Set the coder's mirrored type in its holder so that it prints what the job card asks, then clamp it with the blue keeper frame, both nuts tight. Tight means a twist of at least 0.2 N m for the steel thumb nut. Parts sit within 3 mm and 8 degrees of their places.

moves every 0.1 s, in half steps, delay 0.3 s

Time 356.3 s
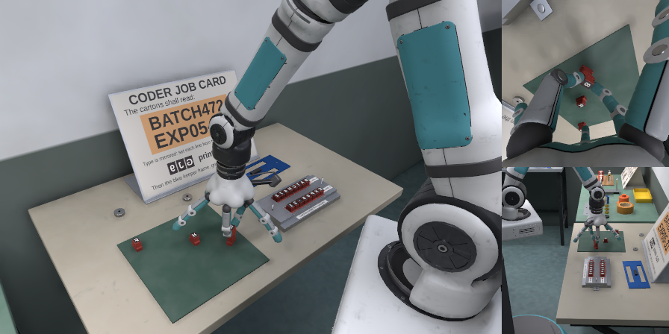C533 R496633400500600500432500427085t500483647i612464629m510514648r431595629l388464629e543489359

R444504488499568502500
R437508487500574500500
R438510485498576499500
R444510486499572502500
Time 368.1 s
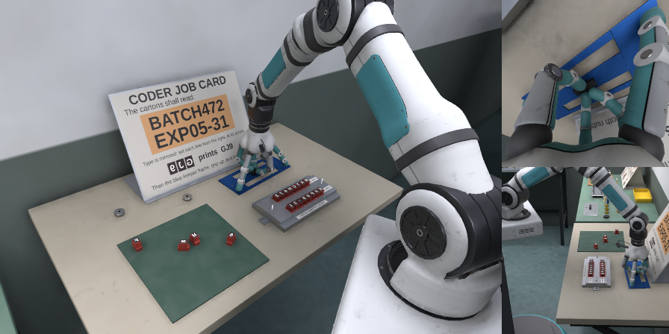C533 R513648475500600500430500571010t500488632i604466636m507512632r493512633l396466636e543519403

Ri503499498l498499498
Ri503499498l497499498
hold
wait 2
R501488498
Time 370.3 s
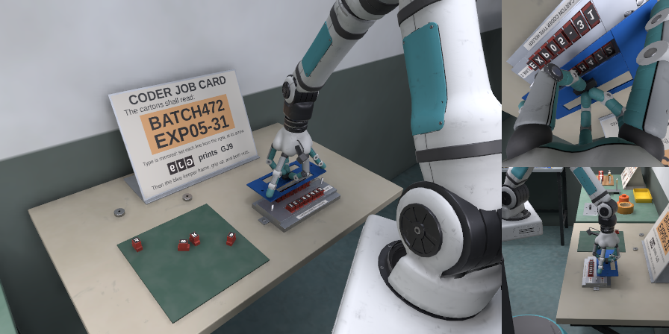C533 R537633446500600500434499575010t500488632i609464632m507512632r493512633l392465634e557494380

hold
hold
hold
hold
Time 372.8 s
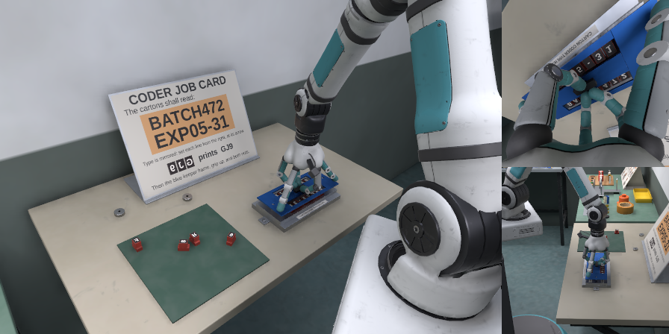C533 R541638441501600499435501576010t500488632i609464632m507512632r493512633l392465634e558495381

R503506499
R501506498
R501506498
R501504498
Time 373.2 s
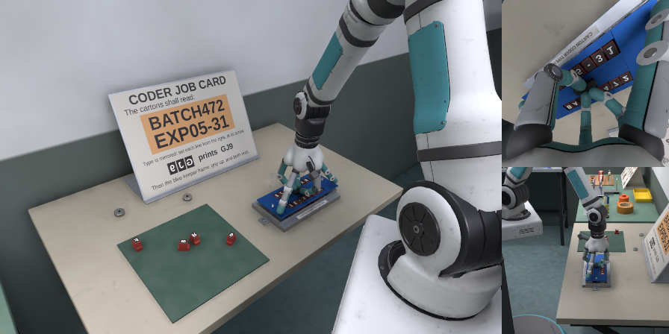C533 R542639441501600500435501576010t500488632i609464632m507512632r493512633l392465634e558495382

R501502498
Ri502499498m498495496r502495496l497499498
Rm498495497
Ri502499498
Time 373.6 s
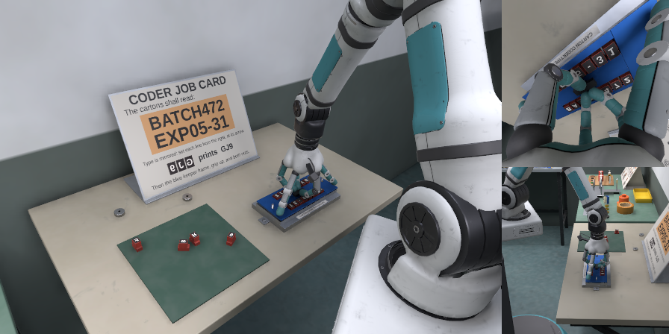C533 R541640441501600500435501576010t500488632i609464632m507512632r493512632l392465634e557496383

R501502498i502500497l498499498
Ri502500497l498499498
Rm499497498r502496497l498499497
R501504498t500506496i500499500m499498499r502497498l498500498
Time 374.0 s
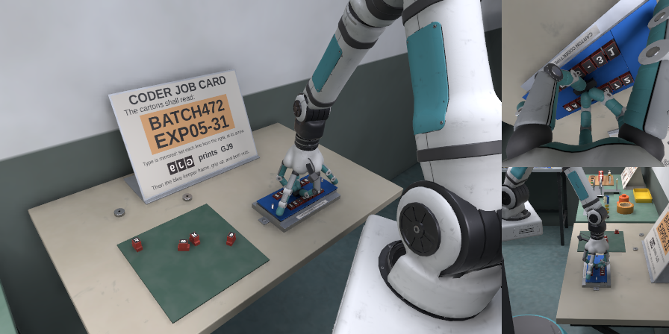C533 R541640441501600500435501576010t500488632i611464630m507512632r493512632l390464631e557496383

R501502498t500502498i500499500m500499499r501499499l500501500
R501500498t500499500m500500501r499500500l501500502
Ri500501501m500501500r499501500
Rt500498500m501501500
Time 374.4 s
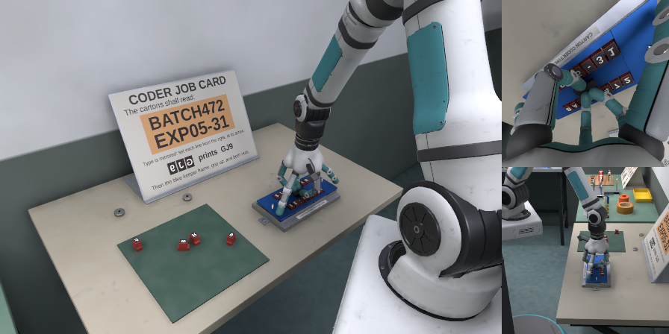C533 R541640441501600500435501576011t500488632i612463629m507512632r493512632l388464629e557496383

Rt500498500m501502500r499502500
Rt500497500m502503500r499502500
R500496500i499500500m501502501r499502501
R493476496500498500500t500494501m504505501r497505501
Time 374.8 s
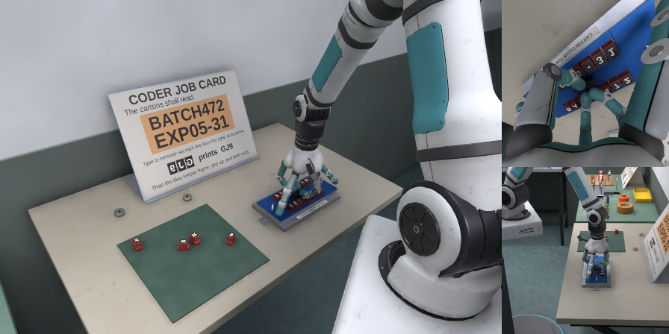C533 R541640441501600500435501576012t500486632i612464630m508512632r492512632l389464631e557496383

R479458492500496500500t500491501i501499499m505506501r495506501l499500499
R444466482500488500500t500493500r495505500l498500498
R410488471500480500500
R388498465500474500500
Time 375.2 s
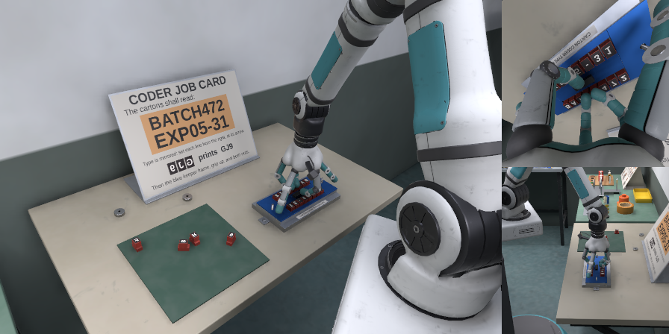C533 R539636440501600500434501575024t500480633i611464630m511517632r490517632l390464631e557494379

R380500463499472502500m501500500
R378500462499472502500
R378498462499472502500
R378498462499472502500
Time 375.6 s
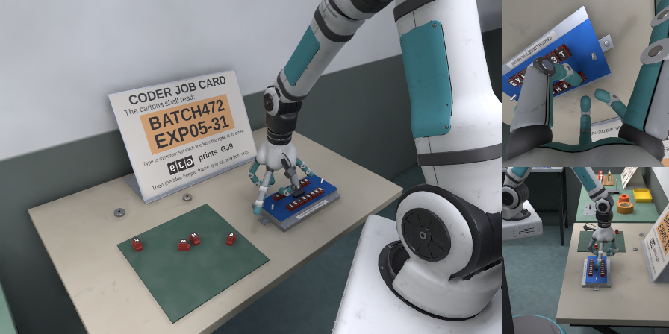C533 R517634434501600500422501563032t500476632i613463629m514520633r486519632l388464629e548494376

R378498462499472502500
R378498462499472502500
R378498462500472504500
R378500462500474504500
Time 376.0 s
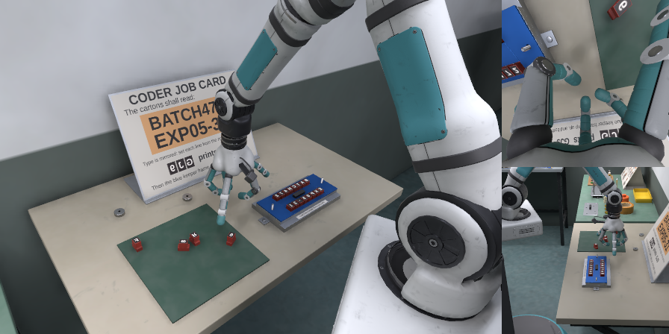C533 R490634426502600500411502545032t500476632i613463629m514519633r486520632l388463629e536498374

R379500465499476502500
R377500473
R376500484499504502500
R378500502501532503500
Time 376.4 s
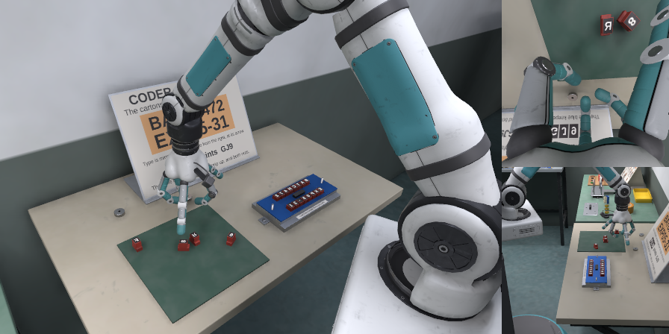C533 R463635418501600500404501527032t500476632i613463629m514519633r486520632l388463629e523504372

R384502518501558503500
R401508529501572503500
R421518530499568502500
R454530522501546503500
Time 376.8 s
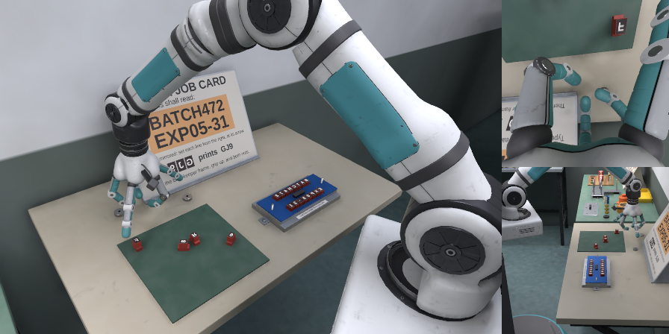C533 R436635418501600500411501546032t500476632i613463629m514519633r486520632l388464629e510517373

R483536512501520503500
R498524504501506503500
hold
hold
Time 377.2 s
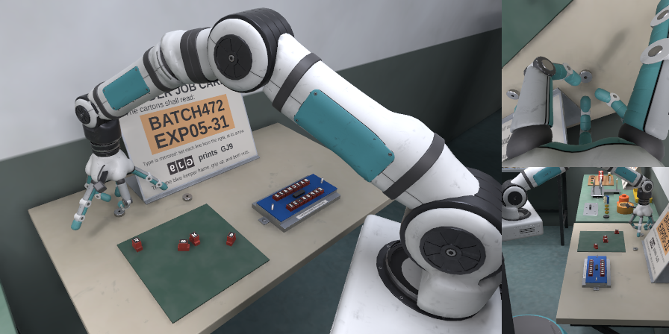C533 R424641422501600500433501574032t500476632i613463629m514519633r486520632l388464629e502531376

hold
hold
hold
R504498502
R504496502
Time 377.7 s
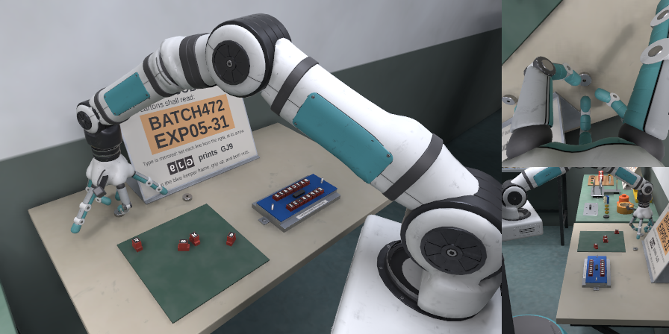C533 R424642422500600500433500574032t500476632i613463629m514519633r486520632l388464629e502531376

hold
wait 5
R503512499
R503526499
R503530499
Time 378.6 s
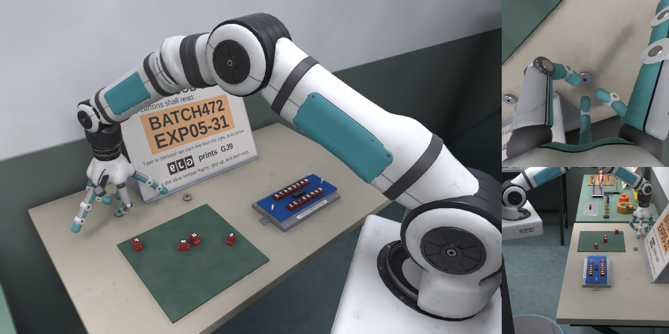C533 R425642422500600500433500574032t500476632i613463629m514519633r486520632l388464629e502531376

R503524499
R504512500
hold
hold
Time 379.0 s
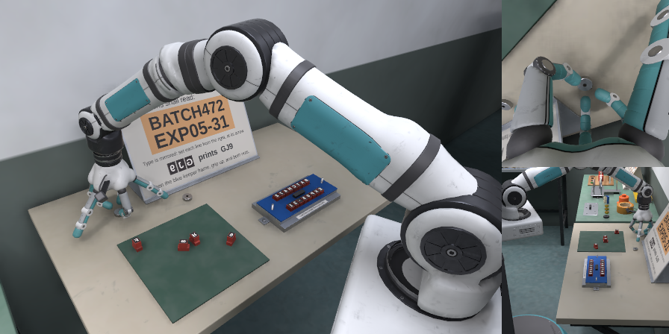C533 R425647422500600500433500574032t500476632i613463629m514519633r486520632l388464629e501534377

hold
Rt500503500m498497500r502497500
Rt500505500m497496500r502496500
Rt500505500m497496500r502496500
Rt500504500m497496500r503496500
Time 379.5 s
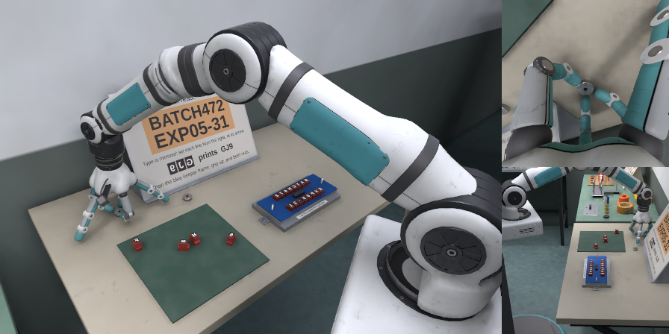C533 R425649422500600500433500574031t500477632i613463629m514519633r486519632l388464629e501534377

Rt500499500m500499500r503496500
Rt500501499m499499499r501500499
Rt500504497i497501503m498497497r501498497l502501502
Rt500505497i494502505m497496497r501498497l506502505
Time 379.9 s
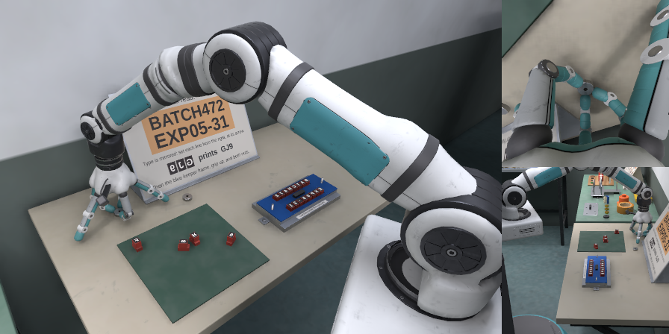C533 R425648422500600500433500574023t500480633i613463629m512516634r489515633l388464629e501534377

Rt500504498i494502505m498497498
Ri494502505r501499499l506502505
Ri494502505l506502505
Ri494502505l506502505
Ri494502504l506502504
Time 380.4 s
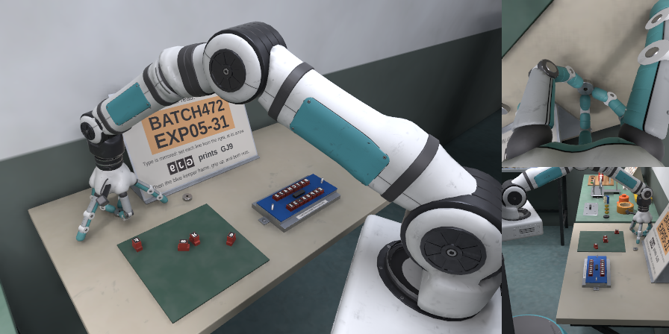C533 R425649422500600500433500574022t500481632i607465634m511515633r489515632l393465634e501534377

R502494501i497501502
R502484501
R502466501i498501501
R503446499i498501501m497497498r502498499l501500501
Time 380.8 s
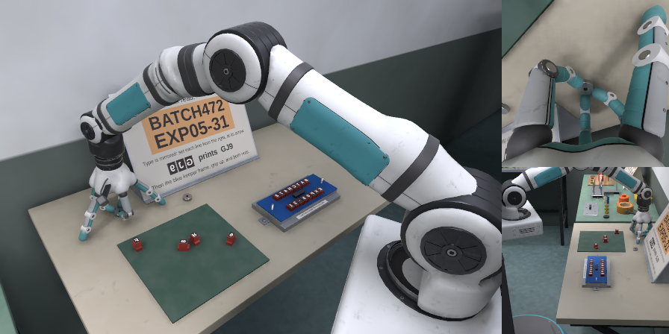C533 R425648422500600500433500574021t500481632i602467638m511515633r489515632l399467638e501534377

R511434492500502500500t500504498i497501502r503497499l503501502
R525432477500504500500t500504497i496502503m497496497r503497498l504501503
R554448468500514500500t500505497i495502503m496495496r504496497l505501503
R588474470498528499500l504501502
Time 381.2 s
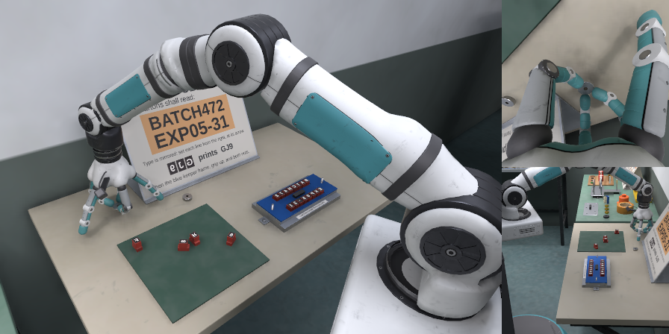C533 R425640422500600500433500574021t500482632i599468640m511515633r488515632l401468640e504528375

R613492484498538499500i496501502
R623498500500544500500t500506496i496501502l503501501
R624498510500546500500i496501502l504501502
R623498514498546499500
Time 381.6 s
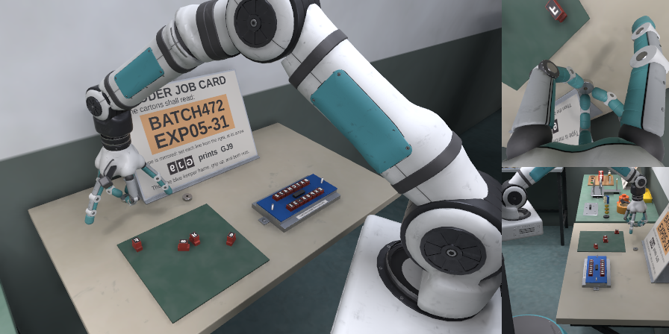C533 R439632416500600500445500583021t500482632i594470643m511515633r489515632l406469643e514512371

R622498515498546499500
R622498515499546497500
R623498514501546498500
R623498514501544498500
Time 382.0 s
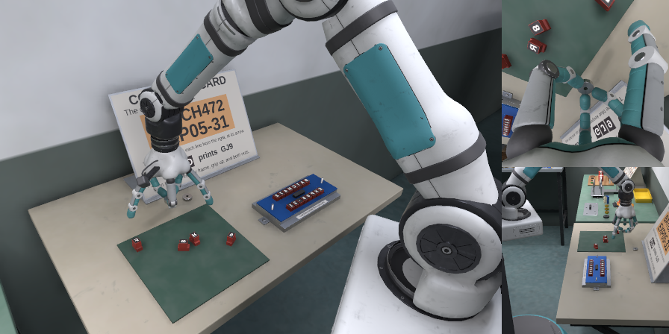C533 R465632418499600500476500597021t500482632i590471645m511515633r488515632l410470645e528501371

R623498514500546500500
R620498515500546500500
R618500514499544497500
R616502513499544497500
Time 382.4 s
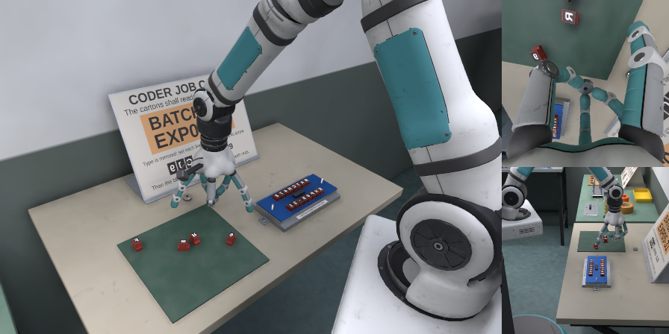C533 R492632421499600500510500599021t500482632i590471645m511515633r488515632l411471645e541494370

R595510511501536498500
R564520507501522498500
R532520503501512498500
R511510501
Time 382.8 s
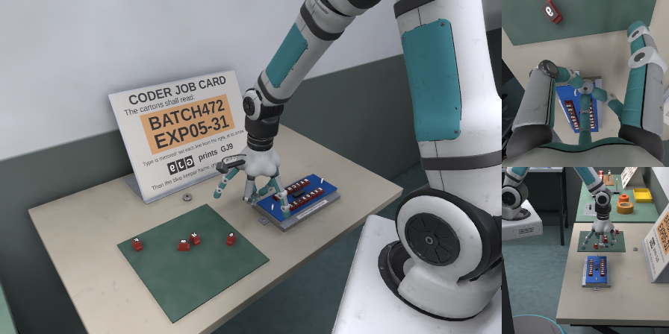C533 R517632424499600500543501590021t500482632i590471645m511515633r488515632l411471645e551490370

hold
hold
hold
hold
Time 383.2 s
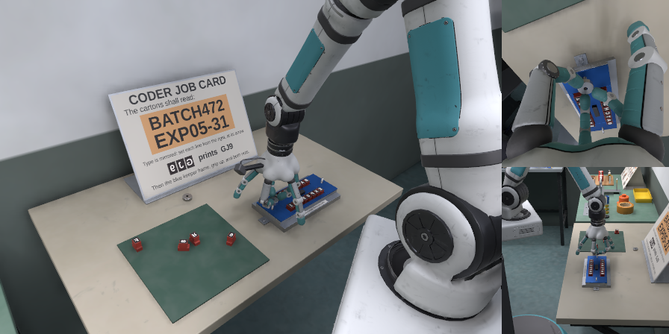C533 R523636425500600500550500587021t500482632i590471645m511515633r488515632l411471645e551491372

hold
hold
R501500498
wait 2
Ri499500500r505496496
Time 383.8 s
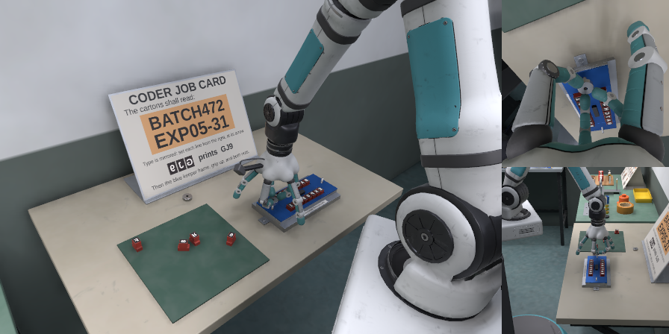C533 R522636425500600500550500587021t500482632i590471645m511515633r488515632l411471645e551491372

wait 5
R503500499
R503502499
R503502499
R501504498
R501504498
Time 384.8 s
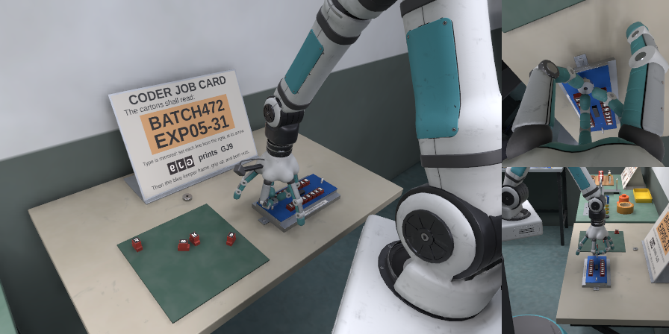C533 R522636425500600500550500587021t500482632i589471645m511515633r489515632l411471645e551491372

R501504498
R503504499
R503506499
R501506498
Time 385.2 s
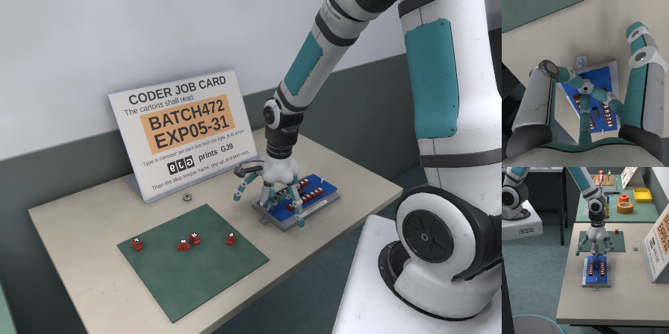C533 R522637425500600500550500587021t500482632i589471645m511515633r489515632l411471645e551492373

R500508500
R500508500
R503506499
R503502499
